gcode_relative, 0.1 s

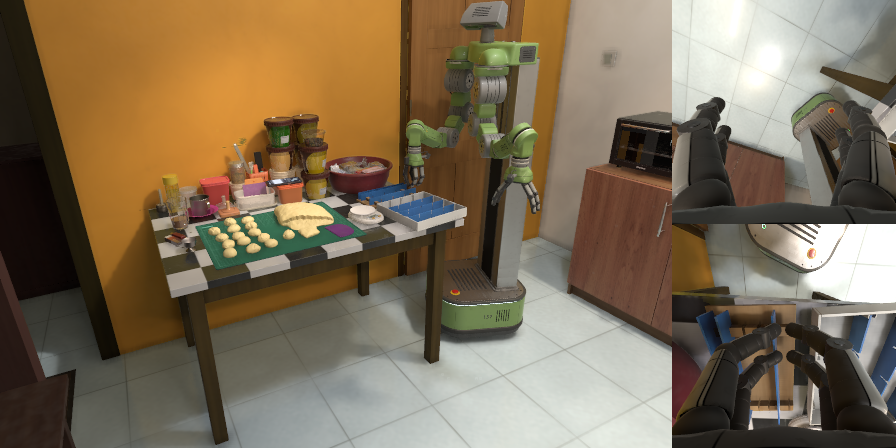R 362 73 73, 1 0 -100, -43 90 0, 3, tips 18 -10 147, 18 10 146, -18 10 146, -18 -10 146. L 103 588 137, 0 0 -100, 69 -72 0, 126, tips 18 74 147, 18 -74 147, -18 -74 147, -18 74 147. Base. Camera 853 2129 754, -5 -92 -39, -100 7 -4

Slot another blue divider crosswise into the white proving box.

T1 G91 G1 X1.3 Y-3.3 Z-0.3 A0.0 B0.0 C0.0 S4.3
